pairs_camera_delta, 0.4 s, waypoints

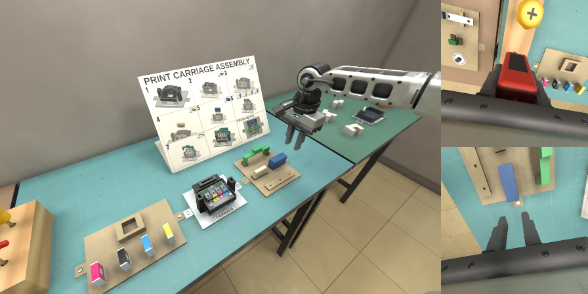R 231 -12 588, 1 76 65, -54 -54 64, 25. L -394 126 265, -1 76 65, 85 -34 41, 42. Base. Camera 451, 0 -76 -65

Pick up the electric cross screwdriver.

R: position x=+0 y=+0 z=+0 rotation rx=+0.0 ry=-0.1 rz=+0.0 | L: position x=+3 y=-64 z=-52 rotation rx=+0.3 ry=+0.3 rz=-0.3 grip=-10 | base forward=+0 left=+0 turn_left=+0.0
